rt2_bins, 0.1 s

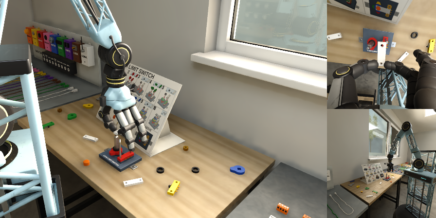R 233 -371 136, 1 1 -100, -88 -48 -1, 13, tips 0 -20 158, 30 94 176, 0 16 160, -30 95 176. Camera -610 -166 636, 83 -37 -43, -39 -92 3

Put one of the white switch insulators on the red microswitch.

0 127 128 127 129 129 125 255 128 128 128 128 128 128 128 128 128 128 128 128
